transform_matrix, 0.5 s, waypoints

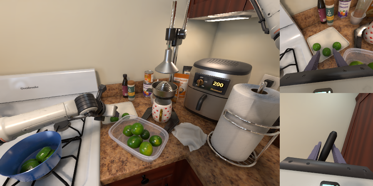R 779 -199 1609, 91 27 31, 22 -96 18, 44. L 657 151 975, 69 -10 -72, -14 -99 0, 55. Base. Head 0 29. Camera 161 -1 1378, 88 0 -48, 0 -100 0
right matrix: -0.343 0.220 0.913 0.779 0.098 -0.959 0.267 -0.199 0.934 0.181 0.307 1.609; gripper: 0.044
left matrix: 0.715 -0.136 0.685 0.657 -0.096 -0.991 -0.096 0.151 0.692 0.003 -0.722 0.975; gripper: 0.055
base: 0.000 0.000 0.000
head: -0.005 0.498

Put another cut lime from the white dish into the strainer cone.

right matrix: -0.343 0.220 0.913 0.778 0.098 -0.958 0.268 -0.198 0.934 0.182 0.307 1.609
left matrix: 0.713 -0.136 0.687 0.666 -0.097 -0.991 -0.095 0.151 0.694 0.001 -0.720 0.963; gripper: 0.060
